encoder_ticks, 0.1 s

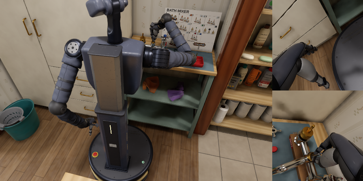R joints 57 37 -35 104 64 -88 5, 567 -161 975, 2 1 -100, 76 65 2, 0, tips 15 33 125, 16 52 126, 6 44 68, -10 41 61, -22 40 55. L joints -46 14 -13 74 52 15 -36, 68 242 409, 0 0 -100, -100 0 0, 96, tips 15 12 123, 21 -106 124, 4 -106 125, -13 -107 122, -28 -104 102. Torso joints 627. Base. Camera -770 -228 1673, 72 10 -68, 16 -99 1
2693,2472,1650,3231,2776,1050,2101,0,15,33,125,16,52,126,6,44,68,-10,41,61,-22,40,55,1523,2203,1895,2891,2645,2216,1634,96,15,12,123,21,-106,124,4,-106,125,-13,-107,122,-28,-104,102,627,0,0,2048

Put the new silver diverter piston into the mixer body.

2693,2472,1650,3231,2776,1050,2101,2,15,31,125,16,54,126,6,44,68,-10,41,61,-21,40,55,1523,2203,1895,2891,2645,2216,1634,96,15,12,123,21,-106,124,4,-106,125,-13,-107,122,-28,-104,102,627,0,0,2048
